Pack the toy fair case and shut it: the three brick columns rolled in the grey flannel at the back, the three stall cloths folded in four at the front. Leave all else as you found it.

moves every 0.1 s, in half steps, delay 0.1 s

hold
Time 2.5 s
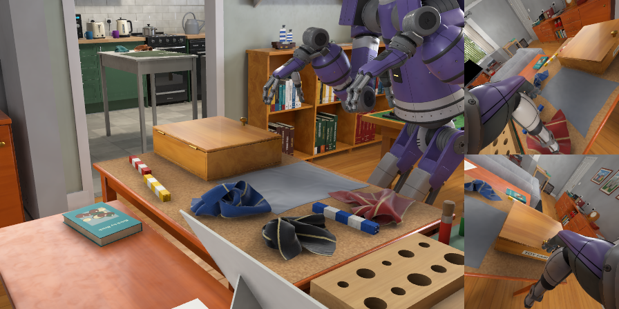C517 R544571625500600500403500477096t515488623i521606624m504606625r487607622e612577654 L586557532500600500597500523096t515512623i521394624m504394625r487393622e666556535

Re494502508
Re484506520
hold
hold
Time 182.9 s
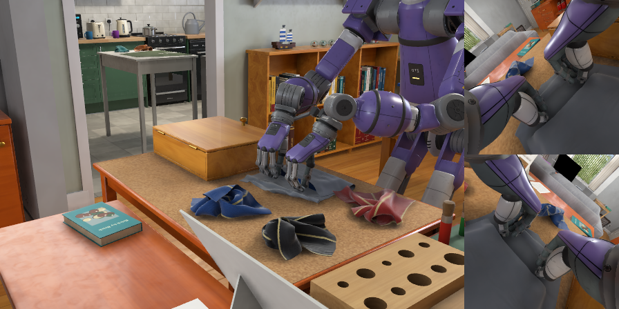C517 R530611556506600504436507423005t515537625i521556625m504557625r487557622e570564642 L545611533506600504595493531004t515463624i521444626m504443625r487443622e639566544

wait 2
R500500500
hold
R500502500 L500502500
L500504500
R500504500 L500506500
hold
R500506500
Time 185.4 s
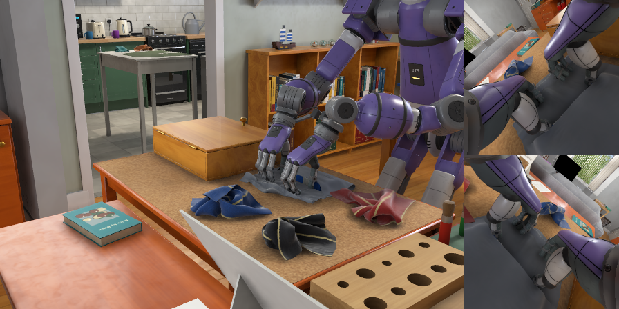C517 R531611557506600503436506424047t515520625i521584623m505581623r488573622e571565644 L546611534506600504595494531047t515480624i520418624m504419624r487426622e641567544

R504504505i500493502m500504501 L506504502t500495500i500495501m500493501r500497500
R504504505t501511499i500494502m500502501r500503500 L506504502t501487498i500506501m500501501
R504504505t502521496i500491500m499496501 L506504502t502478495i500514500m500506500
R503504507t503529492i500487499m499492500 L506504502t502472491i500520499m500511500
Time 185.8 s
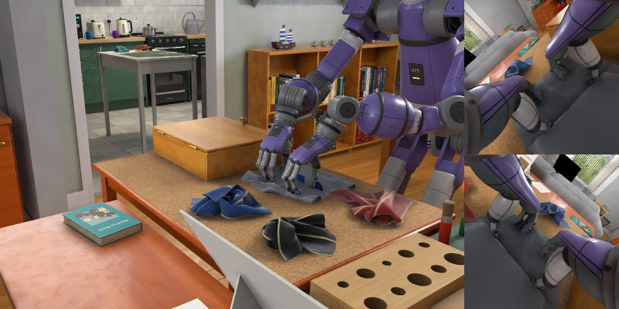C517 R532611557505600503436506423038t516528624i521579625m505584624r488577622e571566645 L547611534505600504595494531035t516469623i520420625m504418624r487424622e642568544

R503504507t502524492i500486498m500491500 L506504502t502480493
R506504506t499481503i500499501m500493501r500498500 L506504502t498521504i501499501m500505501r500501500
R506502506t498473506i500505501m500496502 L506502502t498529507m499502502
R504502505 L506502502
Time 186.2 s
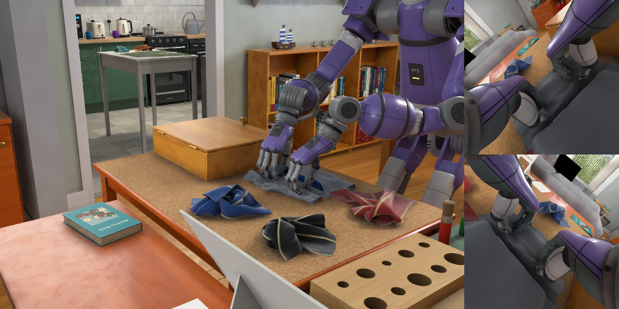C517 R533611558505600503436506423028t516530623i521571625m504574625r488576622e572566646 L548611535506600504595494531028t515470623i521429625m504426625r487424622e643568544

Ri500504500 L504504501i500496501
Rt499496500i500502500 Lt500505500m500500501
R502504501t499497500 L503506499t500503500m500499501
Ri500500501m500501501 Li500498500
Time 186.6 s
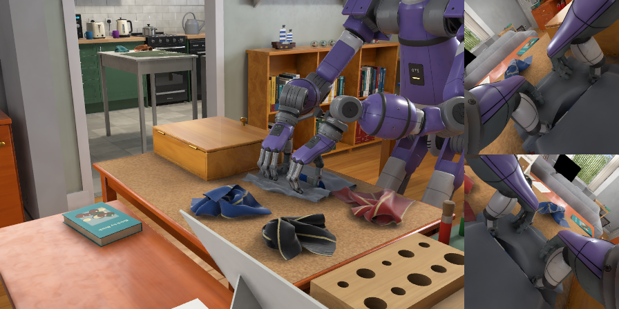C517 R533611559505600503436506423039t515520624i521575625m504573625r488575622e572566647 L548611535505600504595494531040t515481624i521426626m504427625r487424622e643568544

Lt500500501m500499501
Ri500499500m500501501 Lm500499501
Rt500496501i500502500m500504501r500502500 Lt500502500i500496500m500495501r500498500
R503504502t500490500i500509499m500511500r500508500 L504506501t500508500i500490500m501488501r500492500
R504504505t501482500i500515500m500519500r500513500 L506504502t500513500i500482500m501480500r500487500
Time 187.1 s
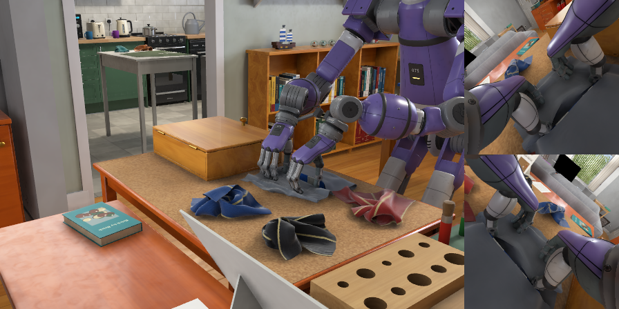C517 R534611559505600503436506423045t515515625i521577626m504575626r488578622e572567647 L549611535505600504595494531045t515483625i521422625m504425625r487422622e644568544

Rt501487499i500516499m500521499 L506504502t500513500i500480499m501477500r500487500
R503504502t500494500i500508500m500518499r500507500 L504504501i500484498m500480499
R503504502i500501500m500512499 L504504501i500497500m500487499
R505504503t500502500r500501500 L506504502i500505500
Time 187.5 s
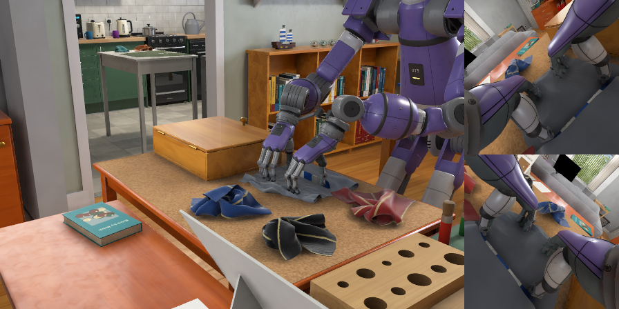C517 R534611560505600503436506423073t515504624i521591625m504594624r488589622e572567648 L550611535505600504595494531078t515495625i521402624m505403624r487409622e645569544

R504502505t500501500i500498500m500504500 L506504502i500507501m499497500
Ri500498500m500501501 L506504502m499500501
R503504502m500498501 L506502502m499502501
R503504502m500496501 L506504502i500501500m499505501
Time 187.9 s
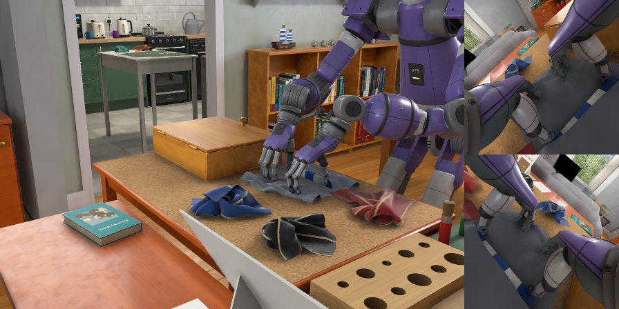C517 R535611560505600503436506424073t515505624i521589625m504597624r488589622e572567648 L551611536505600504595494531077t515496625i521409625m504400624r487409622e646569544

R504504505m500494501 L506504502m500507501
R504504505m500493501 L505504503m500508501
Rm500493501 Lm500508501
Rm500493501 L503504502m500507501
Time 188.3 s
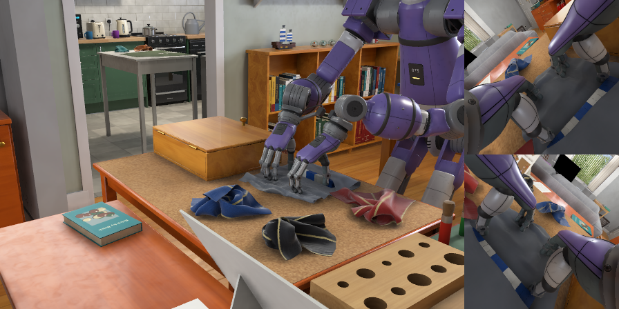C517 R536611561505600503436506423070t515505624i521589625m504592625r488589622e573568649 L552610536505600504595494531073t515496625i521410625m504406625r487409622e646570544

R502504501 Lm500506500
Rm500495501 Lm500505500
hold
hold
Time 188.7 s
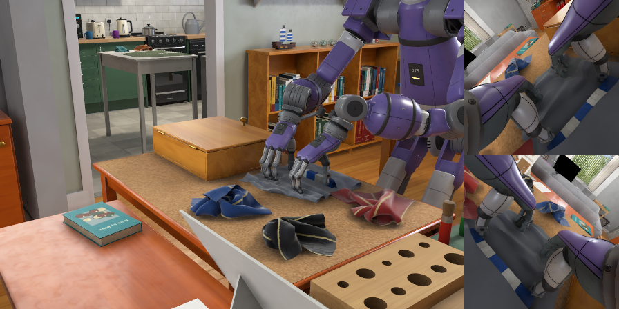C517 R536611561505600503436506423067t515505624i521589625m504587626r488589622e573568649 L552611536505600504595494531070t515496625i521410625m504412625r487409622e647570544

hold
R500498500m500499500 L498496499m500501501
R500490500 L498488499m500500501
R498484499m500501500 L497482498
R497480498m500502500 L497482498m500498500
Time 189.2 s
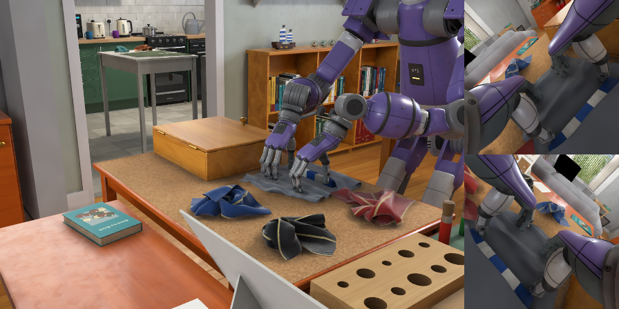C517 R536609561506600503436506424067t515505624i521589625m504586626r488589622e572567649 L552609536506600504595493531070t515496625i521410625m504412626r487409622e646569543

R497482498 L497482498
R497484498 L497484498
R498490499 L498488499
R498496499
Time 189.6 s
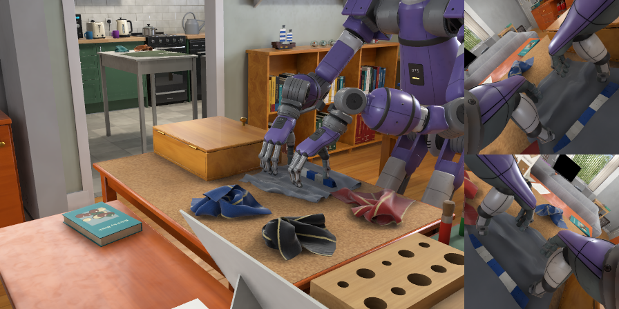C517 R535606561506600503436506424068t515505624i521589625m504588626r488589622e571566648 L551605536506600504595493531071t515496625i521410625m504410626r487409622e645569542

L500500500
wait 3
R498500499t500505500i500494500m500494499r500495500 L498500499t500495500i500506501m500505500r500505500
R494498498501502503500t500511500i500488500m500489499r500489500 L496498495499498502500t500490500i500512501m500511500r500511500
R488494497499504504500t500512500i500488500m500488500r500488500 L493496493t500489500i500512500m500512500r500512500
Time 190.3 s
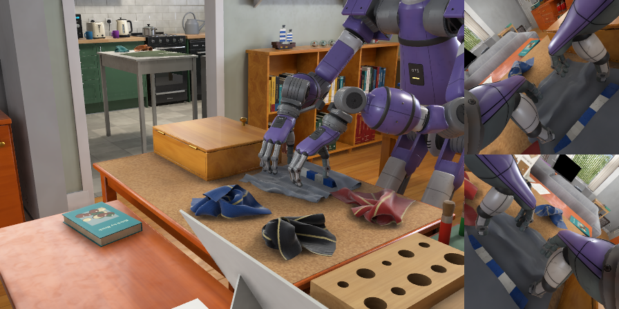C517 R535606560506600503436506424063t515507624i521585625m504585625r488587622e571566648 L551605535506600504595493531066t515494625i521413626m504413626r487412622e645568542

R484494494498504503500t500511500i500488500m500488500r500488500 L492494490498498503500t500490500i500510500m500512500r500512500
R483494493499504502500t500510500i500495500m500495500r500495500 L492494490498496503500t500490500m500506500r500511500
R483494493499506502500t500502500i500495500m500495500r500495500 L493494488498496503500t500491500i500506500m500506500r500505500
R483494493498506503500t500503500i500497500m500497500r500496500 L492494490498496503500t500497500i500506500m500505500r500504500
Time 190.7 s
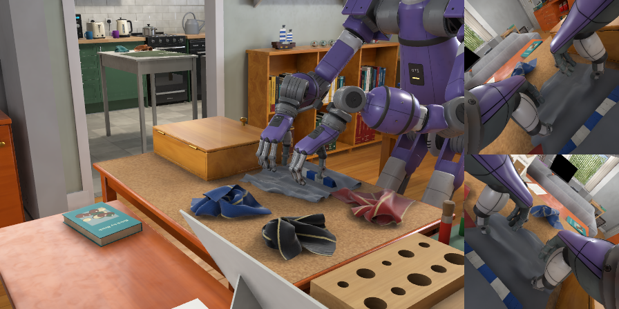C517 R531604559504600503433505425037t515521625i521573625m504573625r488574622e570565646 L549604533504600503594496533041t515481625i521425626m504426626r487427622e644568542

R483494493498506503500i500498500m500499500 L492494490t500496500
R484494494498504503500t501512498i500494499m500497499 L492496490498496503500t500494499i500505499m500503499
R484494494498504503500t500501500i501500500m500499500 L492494490t500498500i500501500m500500499
R482494495498506503500t500508498i500495499m500497499 L492496490498496503500
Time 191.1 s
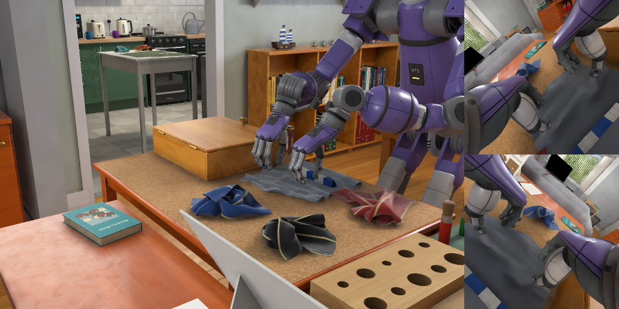C517 R528603558502600501431502428027t515526624i521568625m504570625r488571622e570565645 L548603531502600501593498536029t515475624i521431625m504431625r487429622e643567542

R483494493t499496501i500502501m500501501 L492494490i500499500m500499500
R483496493499504502500 L492498490499498502500
R483498493499504502500 L491498489499498502500
R483502493500506500500t500498500i500501500 L491502489
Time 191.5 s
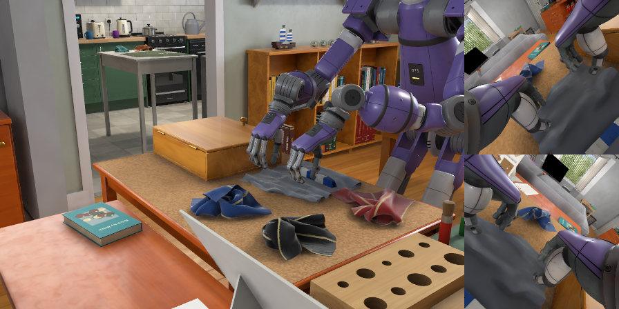C517 R524602557500600500428500430030t515525624i521569626m504570626r488570622e569563643 L546602529500600500593500537031t515476625i521431625m504430625r487429622e642567542

R483502493500506500500 L491502489500496500500
R484502492 L492504487
R483502493502504501500 L492502487
R483504493502504501500 L491502489500498500500
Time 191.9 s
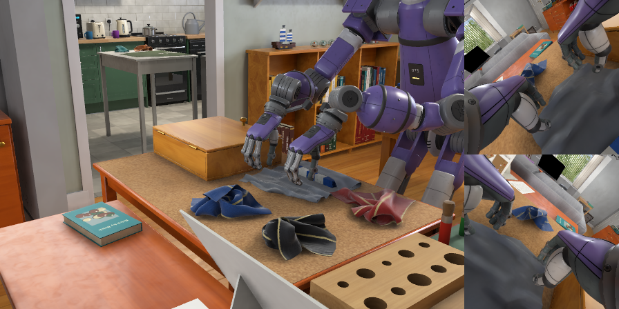C517 R521602555500600500426500433031t515524624i521570626m504570626r488570622e568562640 L544603527500600500592500539031t515476625i521430625m504430625r487429622e640566542

R483504493500506500500 L491502489
R486502493 L492502490500498500500
R490502493 L496502492
hold
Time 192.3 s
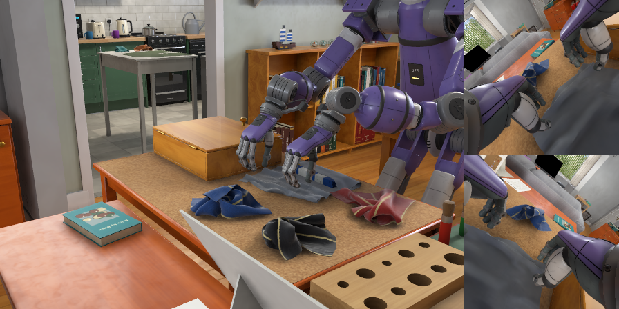C517 R517603554500600500424500435031t515524624i521570626m504570626r488570622e568560637 L542603524500600500592500540031t515476625i521430625m504430625r487429622e638565541

hold
hold
R499506502499502502500 L501506503
R497512501 L504512505499498502500
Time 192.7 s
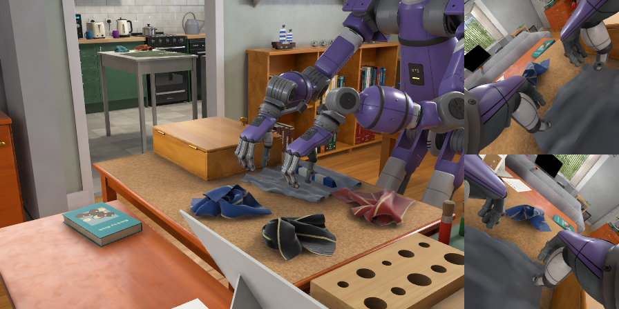C517 R517603553500600500424500435031t515524624i521570626m504570626r488570622e568561637 L542603524500600500592500540031t515476625i521430625m504430625r487429622e638565542

R497518501 L506520506
R498520499 L507522507
R498522499 L504520505498500499500
R497520501 L502520504
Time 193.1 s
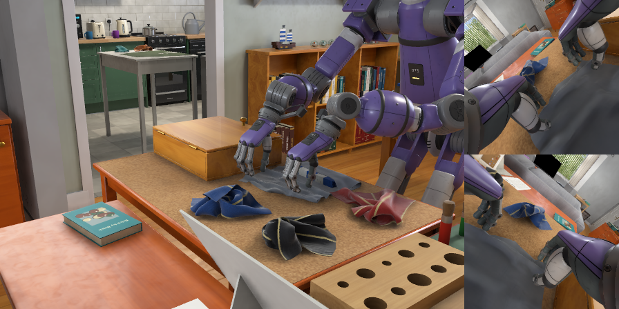C517 R516607553499600500423500436031t515524624i521570626m504570626r488570622e569561637 L543607525500600500591501541031t515476625i521430625m504430625r487429622e640566543

R498516499 L502518501
R500516500 L502516501
R501512498 L500510500
R500508500 L500508500
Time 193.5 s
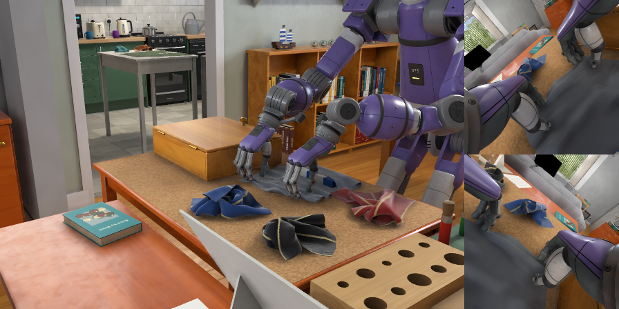C517 R516610553499600500423499436031t515524624i521570626m504570626r488570622e569561636 L543610526500600499591500541031t515476625i521430625m504430625r487429622e640567544

R500504500
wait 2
L500502500
R500502500 L500504500
R500506500 L500506500
R500508500 Li500499500
